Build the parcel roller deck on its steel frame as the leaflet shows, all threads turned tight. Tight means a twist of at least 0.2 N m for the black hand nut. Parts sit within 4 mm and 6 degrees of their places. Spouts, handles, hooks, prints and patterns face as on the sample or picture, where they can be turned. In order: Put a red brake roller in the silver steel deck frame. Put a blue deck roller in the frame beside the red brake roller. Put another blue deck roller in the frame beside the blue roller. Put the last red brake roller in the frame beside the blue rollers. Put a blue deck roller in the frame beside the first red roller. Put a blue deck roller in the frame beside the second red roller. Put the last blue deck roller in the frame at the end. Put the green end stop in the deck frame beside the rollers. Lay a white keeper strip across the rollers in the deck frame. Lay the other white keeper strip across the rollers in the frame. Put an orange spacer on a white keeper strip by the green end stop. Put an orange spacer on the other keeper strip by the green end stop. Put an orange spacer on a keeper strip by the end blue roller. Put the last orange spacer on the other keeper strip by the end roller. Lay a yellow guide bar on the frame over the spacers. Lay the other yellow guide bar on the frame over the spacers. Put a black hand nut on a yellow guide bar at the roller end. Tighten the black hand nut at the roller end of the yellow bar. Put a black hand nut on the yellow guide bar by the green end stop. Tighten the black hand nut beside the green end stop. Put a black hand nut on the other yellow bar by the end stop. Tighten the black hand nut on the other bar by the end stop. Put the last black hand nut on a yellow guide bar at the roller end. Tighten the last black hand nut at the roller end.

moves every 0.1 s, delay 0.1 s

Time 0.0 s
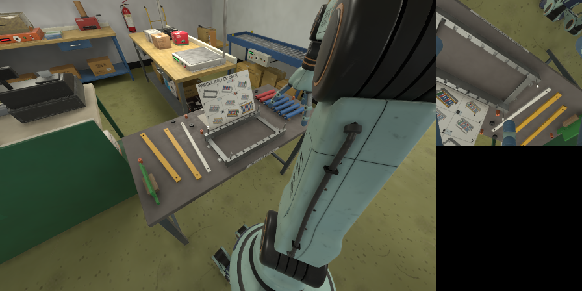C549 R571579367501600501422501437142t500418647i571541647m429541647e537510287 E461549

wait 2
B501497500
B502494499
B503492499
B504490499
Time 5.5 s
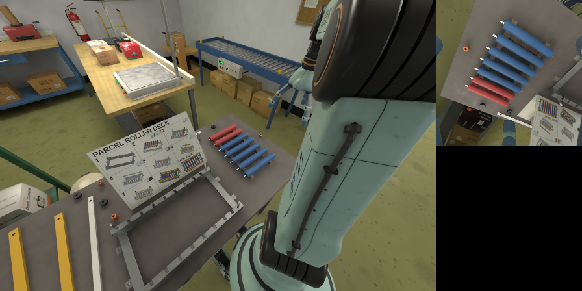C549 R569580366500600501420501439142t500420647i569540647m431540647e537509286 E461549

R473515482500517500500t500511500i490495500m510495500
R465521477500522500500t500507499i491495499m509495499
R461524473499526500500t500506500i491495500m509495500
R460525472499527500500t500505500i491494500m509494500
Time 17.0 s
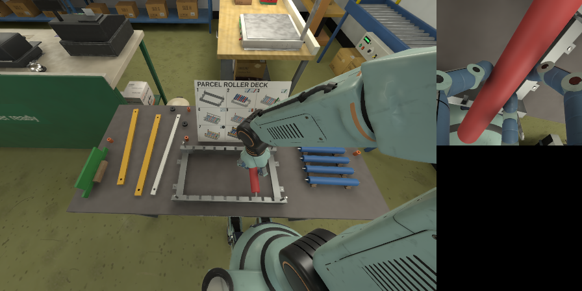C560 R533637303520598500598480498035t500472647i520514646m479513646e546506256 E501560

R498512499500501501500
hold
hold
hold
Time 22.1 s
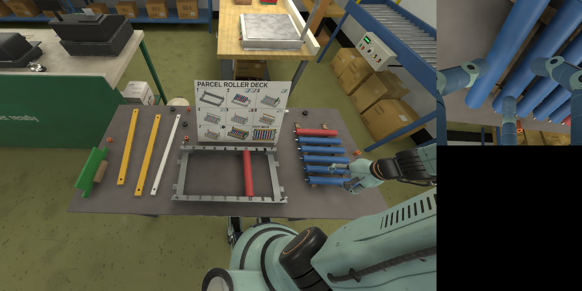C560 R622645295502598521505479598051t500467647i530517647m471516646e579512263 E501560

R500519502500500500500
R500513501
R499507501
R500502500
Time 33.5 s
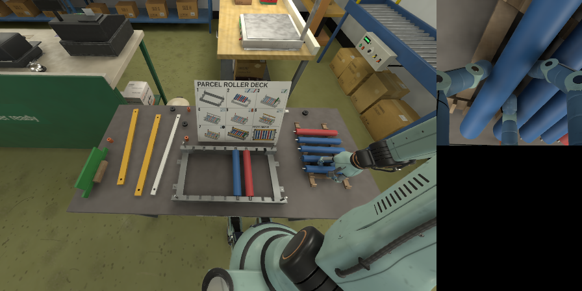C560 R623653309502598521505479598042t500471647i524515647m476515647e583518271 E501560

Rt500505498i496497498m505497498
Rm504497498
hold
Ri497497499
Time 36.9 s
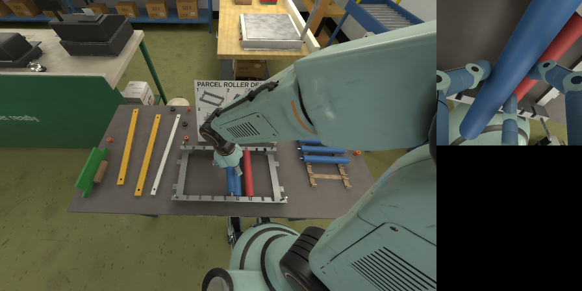C560 R509634304520598501598480499039t500471647i522514646m478514646e537509263 E501560

R498512500
hold
hold
hold
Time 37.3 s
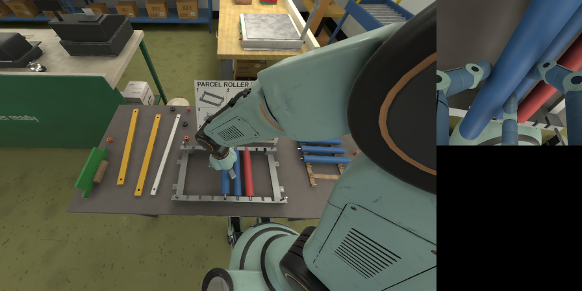C560 R508639304519598501598481497039t500471647i522514646m478514646e535510265 E501560

R501508500498501500500
R501516501497501500500
R501519501496501500500
R501518500497501500500
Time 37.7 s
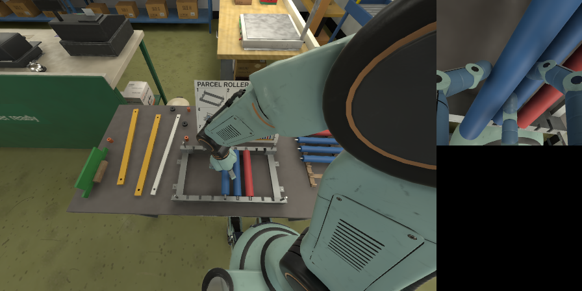C560 R508645304519598496598480497039t500471647i522514646m478514646e532513270 E501560

R501514500
R501509500i498498499
R501505500t500503500i501499500m500499500
Rt500499500i505502501m496501501
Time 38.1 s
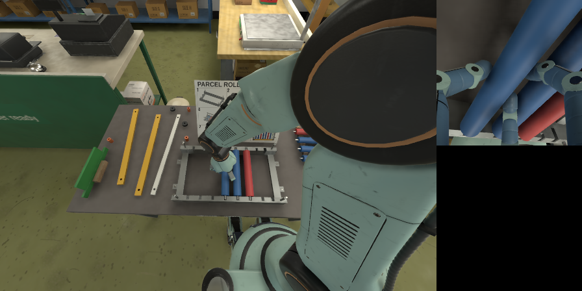C560 R509649304519598495598480496037t500471647i521513646m479514646e529515273 E501560

Rt500497500i507503501m493503501
Rt500497500i507504501m493503501
R500500500t500497500i507504501
Rt500499500i506505501
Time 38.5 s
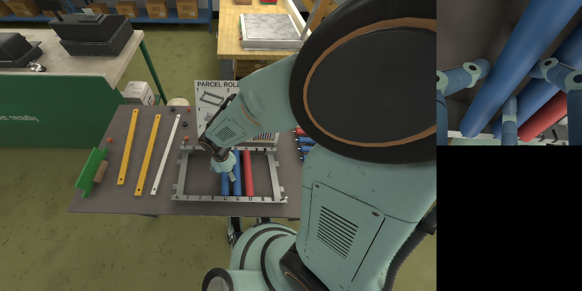C560 R508649304519598496598480497048t500467647i527514646m472516647e529515273 E501560

hold
Ri504505501
hold
hold
Ri503505501
hold
Ri503506501
hold
hold
Ri503507501
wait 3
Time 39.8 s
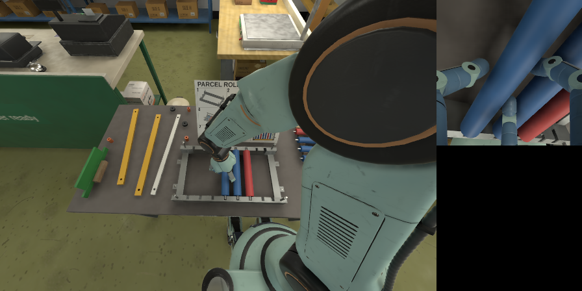C560 R508649304519598496598480497050t500467647i529515647m472516647e529515273 E501560

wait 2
R501491500i502507501
R503481500499501500500t500499500i503508501m499500500
R512473501500504500500i503507500
R522470502500508500500
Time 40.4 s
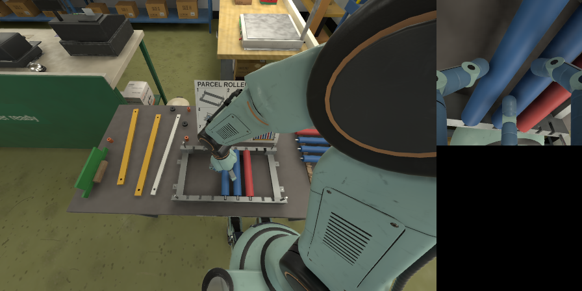C560 R511642304519598495598480494054t500466647i530521647m471516647e534512268 E501560

R536477503500512500500i501499500
R546486504500515500500i498495500
R550493505500517500500i498494500
R551496505501517499500
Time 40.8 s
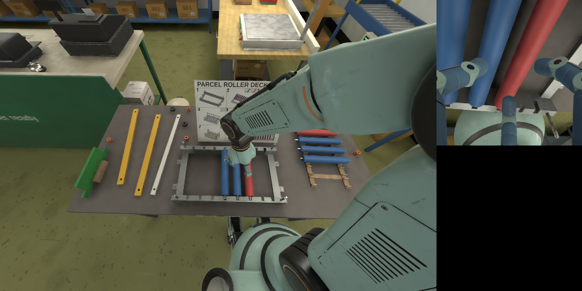C560 R532634306516598491594481470053t500466647i530518647m471516647e544508261 E501560

R551497506501517499500
R551499506500517499500
R552499509500518498500
R551499512501518498500
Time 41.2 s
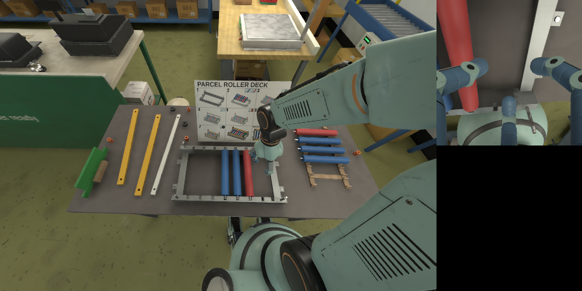C560 R555633309514598487582481446052t500466647i530517647m471516647e550507260 E501560

R549499514501517499500
R548499516501517499500
R547499519501518498500
R546499521500518498500
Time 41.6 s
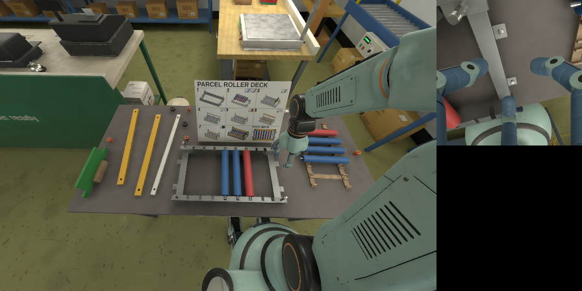C560 R573633315511598485567481429052t500466647i530517647m471516647e555509265 E501560

R545499524500517499500
R544499526501517499500
R543500528501518498500
R542499531500518498500
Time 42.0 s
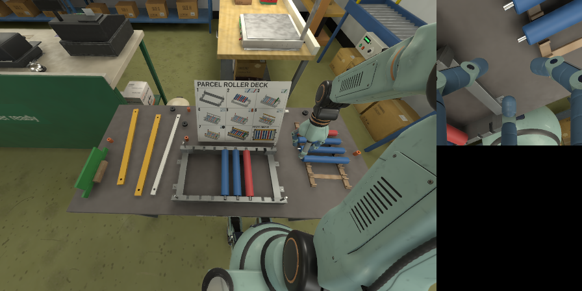C560 R592632325508598483546481413052t500466647i530517647m471516647e563514276 E501560

R540499533500517499500
R539499535501517499500
R538499535501517499500
R538499535500517499500
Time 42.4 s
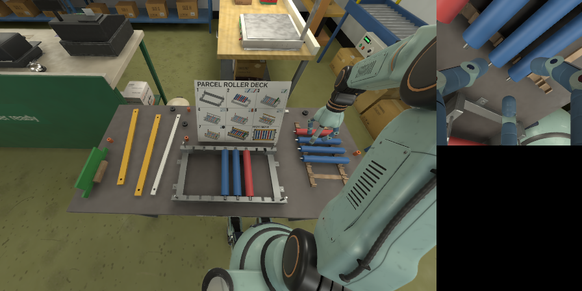C560 R610631340503598481521481404052t500466647i530517647m471516647e573524287 E501560

R536500535500517499500
R533500532501515498500
R526499525501512499500
R517499516501508499500
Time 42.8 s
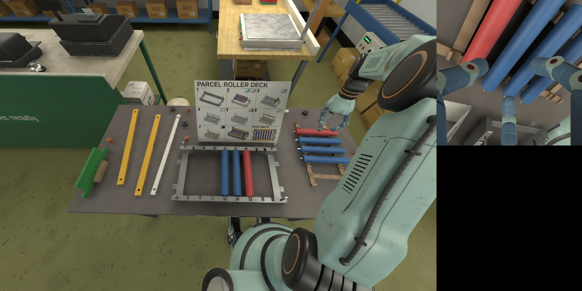C560 R624631353500598481498481402052t500466647i530517647m471516647e583537297 E501560

R509500508
hold
R500500500500500500500
hold
hold
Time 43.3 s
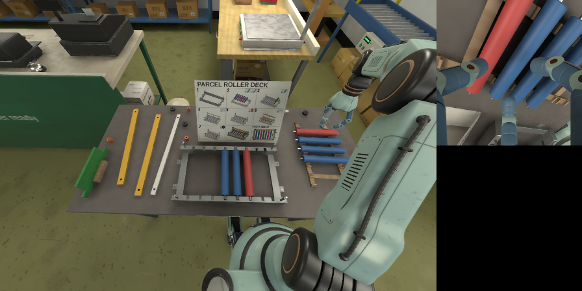C560 R626631356500598481495481402052t500466647i530517647m471516647e585540298 E501560

R500508501
R500517502
R500528502
R499535502500501500500
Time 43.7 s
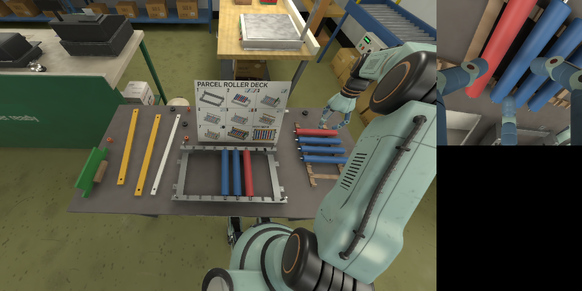C560 R626636356500598481495481402052t500466647i530517647m471516647e586543300 E501560

R499534500
R500527498
R500519498
R500513498
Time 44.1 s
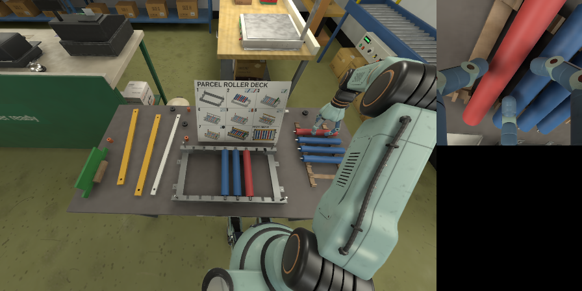C560 R626650356499598481494481402052t500466647i530517647m471516647e587548303 E501560

R500507499
hold
hold
Rt500506500i495497500m505497500
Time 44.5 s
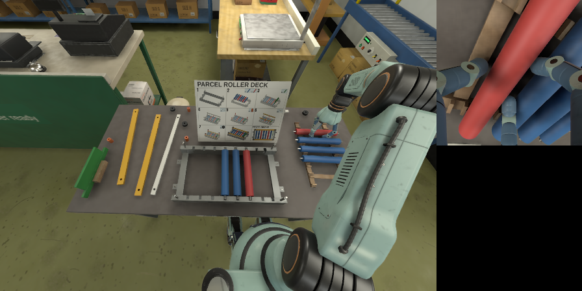C560 R626652356499598481494481402052t500466647i530517647m471516647e587548303 E501560

hold
Rt500506500i495497500m505497500
Rt500500499i495497500m505497500
Rt500503499i498499499m502499499
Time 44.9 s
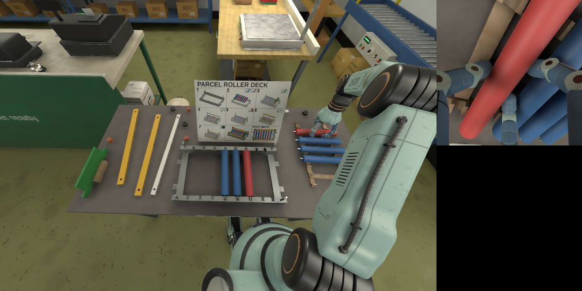C560 R626652356499598481494481402043t500470647i525514647m475514647e587548303 E501560

Rt500506498i494497498m506496498
Rt500508498i494496497m507496497
hold
Rt500507498i495496498
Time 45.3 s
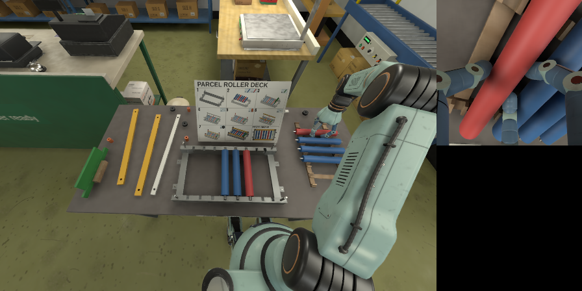C560 R626652356499598481494481402038t500471647i522514646m479514646e587548303 E501560

hold
hold
R500490500
R498480499
R490471496
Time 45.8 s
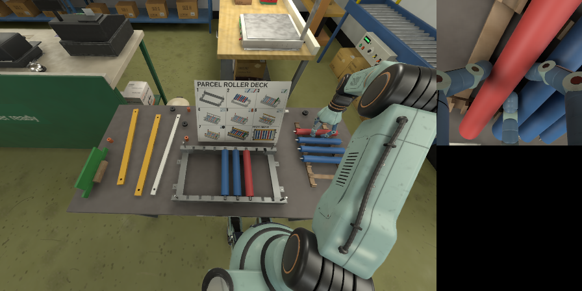C560 R626649356499598481494481402037t500471647i521514646m479514646e587546302 E501560

R480467494
R466475489500499500500
R456488485500496500500
R458491483500491500500
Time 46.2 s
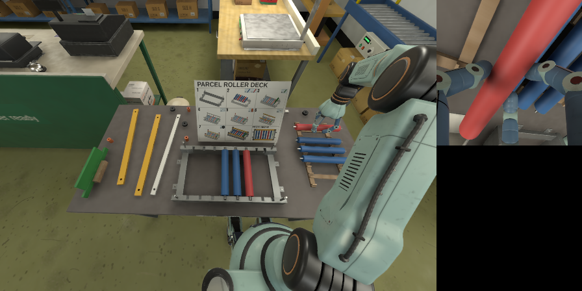C560 R615638352500598482495482402037t500471647i521514646m479514646e578534296 E501560

R466489483499485500500
R476488484499483501500
R484488487499482501500
R489487489500482500500
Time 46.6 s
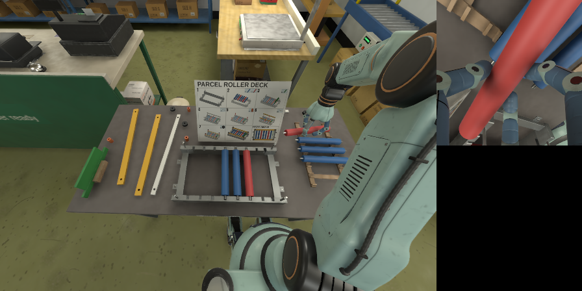C560 R601633344505598482521481404037t500471647i521514646m479514646e570525289 E501560

R491487489500482500500
R490488488499482500500
R487489488499482500500
R481489487500482501500
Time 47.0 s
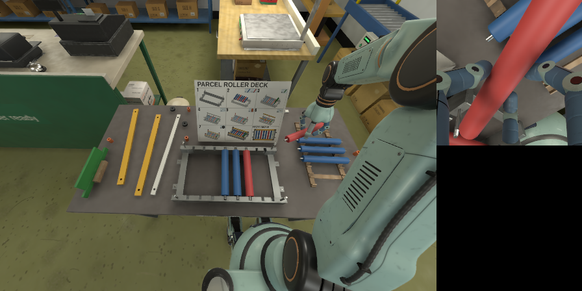C560 R597628340510598483543480412037t500471647i521514646m479514646e565519282 E501560

R476490486500483501500
R470491485500482500500
R464492483500482500500
R457494482500483500500
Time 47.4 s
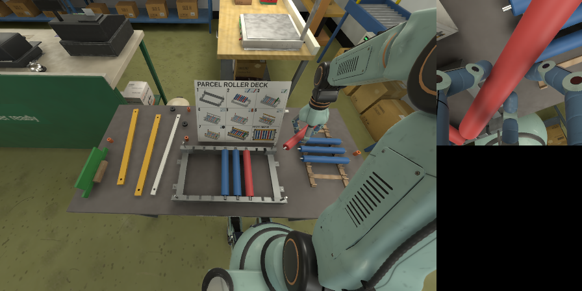C560 R585624333514598487566481427037t500471647i521514646m479514646e558512272 E501560

R453495481499484500500
R451497482499485501500
R451498483500486501500
R450499483500487501500
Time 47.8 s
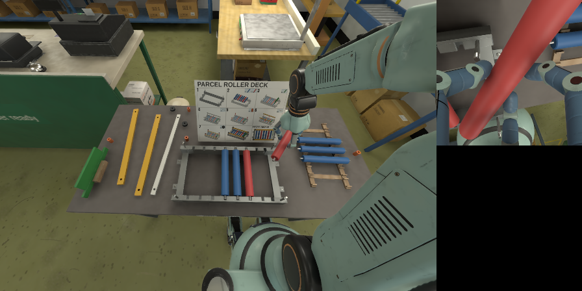C560 R564623326517598490582480446037t500471647i521514646m479514646e551508263 E501560

R449499483499488501500
R450500483499489501500
R450500484500489501500
R449500484500489501500
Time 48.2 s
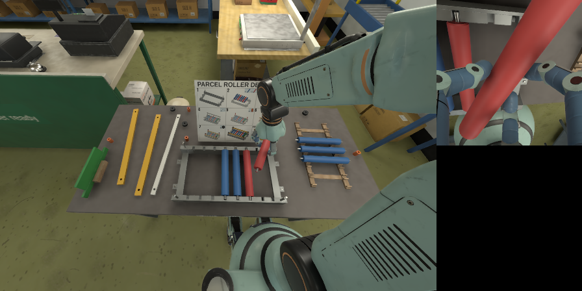C560 R542623318519598494590480462037t500471647i521514646m479514646e548506258 E501560

R449500484500489501500
R449502483499489501500
R449504483499489501500
R450508484499489501500
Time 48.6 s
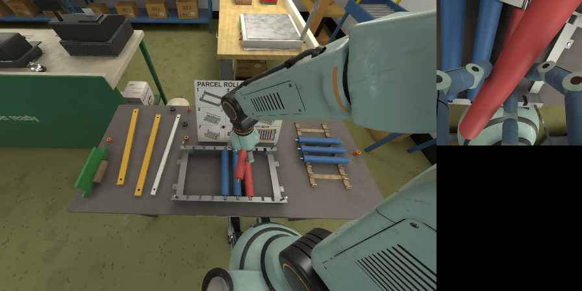C560 R520623311520598497596480479037t500471647i521514646m479514646e543507258 E501560

R452514485500489501500
R458523487500490501500
R466530490499493501500
R479528494499496501500
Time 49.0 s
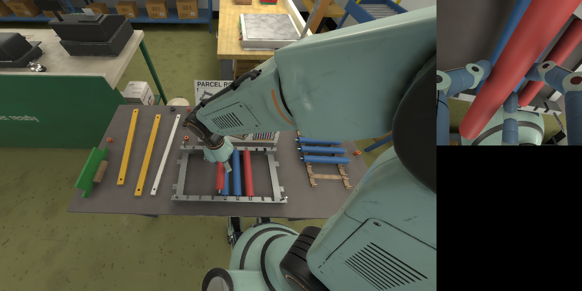C560 R500631305520598500598480495037t500471647i521514646m479514646e532510264 E501560

R491522498
R498512499
hold
hold
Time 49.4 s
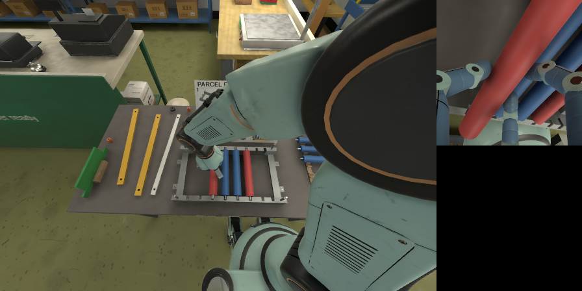C560 R496639304519598500598481497037t500471647i521514646m479514646e528513267 E501560

hold
R500507502
R499514503
R499517502499500500500
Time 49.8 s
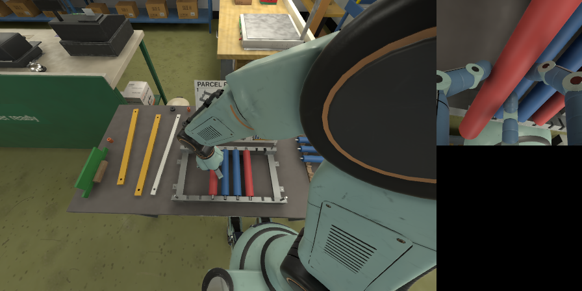C560 R496641304519598500598481497037t500471647i521514646m479514646e527514269 E501560

R500515501
R500512501
R500509500
Rt500504499i499498499m501498499
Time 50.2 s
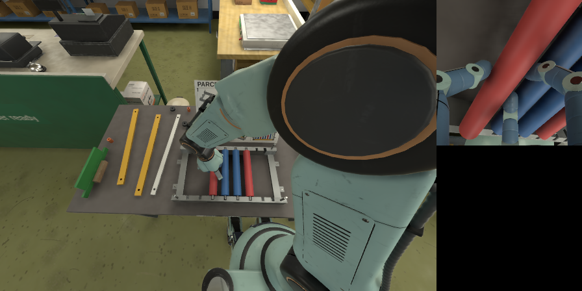C560 R496647305519598499598481497037t500471647i521514646m479514646e524517273 E501560

Rt500500499i504501500m496501500
Rt500497500i507503501m493502501
Rt500497500i508503501m492502501
Rt500497500m494502501
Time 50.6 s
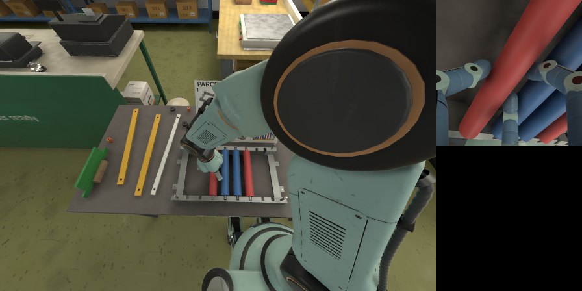C560 R496648305519598499598481497046t500468647i526516646m474515646e524517273 E501560

Rt500499500i503501500m497501500
Ri501500500
hold
hold
R500494500
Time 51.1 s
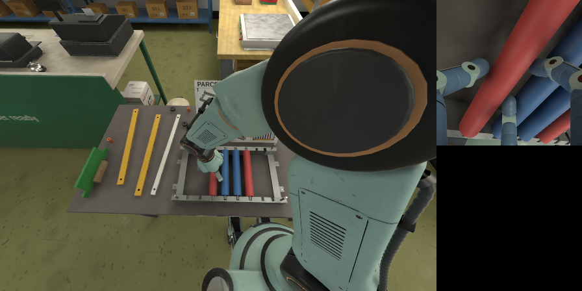C560 R496648305519598499598481497050t500467647i529516646m471516647e524517273 E501560

R500488500
R500481500
R500477500
R500480500
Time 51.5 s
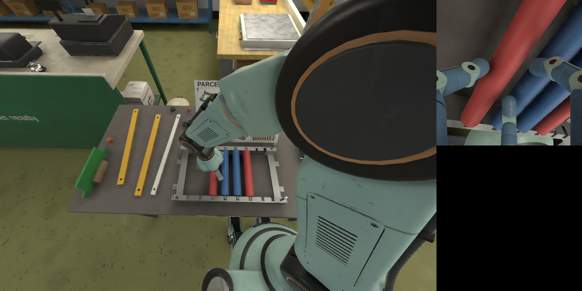C560 R496640305519598499598481497050t500467647i529516646m471516647e528513269 E501560

R500486500
R500493500
hold
hold
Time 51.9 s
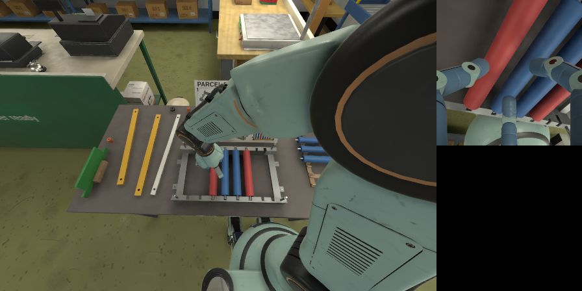C560 R496636304519598499598481497050t500467647i529516646m471516647e530512267 E501560

R500500501
hold
R500500500 B500503500
B500509500
B500515500
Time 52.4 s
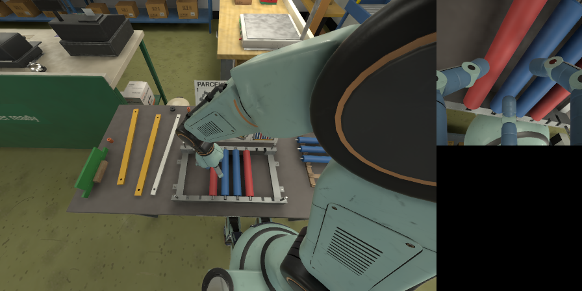C560 R496636305519598499598481497050t500467647i529516646m471516647e529512267 E501560

B499521499
B499526499
B499530499
B500532499
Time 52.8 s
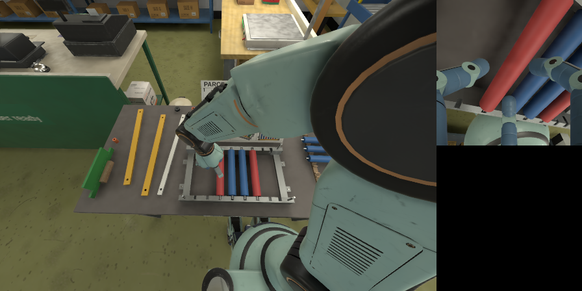C560 R496636305519598499598481497050t500467647i529516646m471516647e528512267 E501560

B500534499
B499535499
B499534499
B499532499
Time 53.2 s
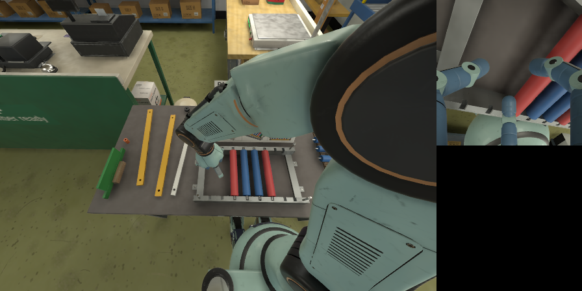C560 R496636305519598499598481497050t500467647i529516646m471516647e528512267 E501560

B500530499
B500526500
B500521500
B499516499
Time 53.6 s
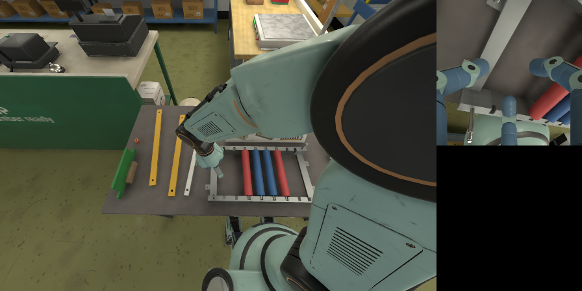C560 R496636305519598499598481497050t500467647i529516646m471516647e530512267 E501560

B499510499
B500504500
hold
hold
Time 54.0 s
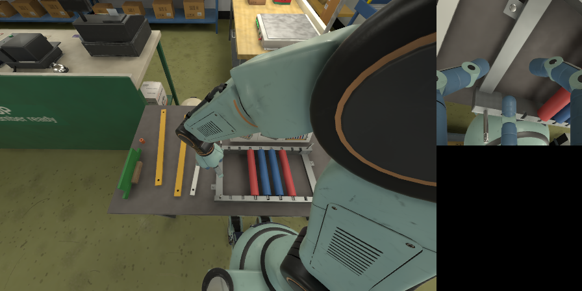C560 R496636305519598499598481497050t500467647i529516646m471516647e530512267 E501560

hold
hold
hold
hold
